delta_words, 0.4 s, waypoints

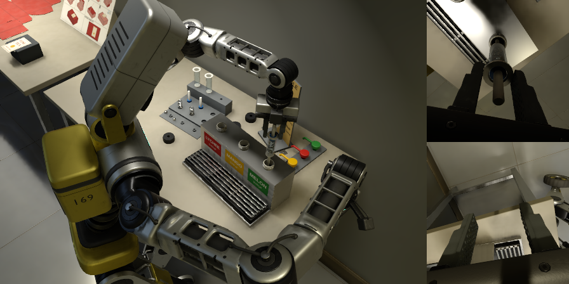R 273 819 505, 0 100 0, -76 0 -65, 50. L 168 772 783, 0 100 0, 98 0 -18, 33. Base. Camera 1062, 0 72 70, 100 0 0

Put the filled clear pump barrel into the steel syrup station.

R left 1 tipaway 0 L down 16 tipaway 0 close 3 B500500500
